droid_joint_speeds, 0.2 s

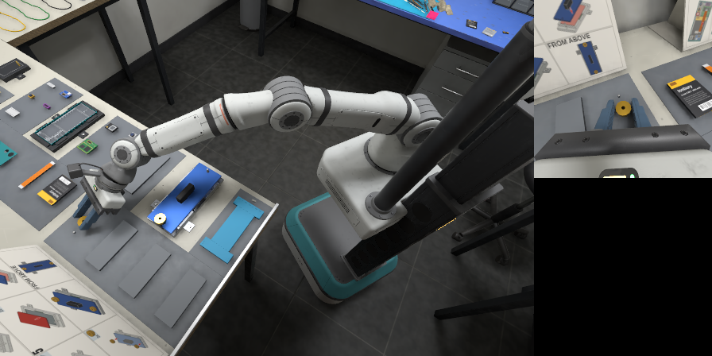R joints -75 69 43 50 28 117, 218 892 23, -17 78 -61, 98 21 -1, 30. Torso joints 442. Base. Camera -217 654 700, 44 -30 -85, -46 -88 7

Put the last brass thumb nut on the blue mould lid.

[0.00, 0.00, 0.00, 0.00, 0.01, 0.01, 0.83, 0.000, 0.000, 0.000, 0.00]
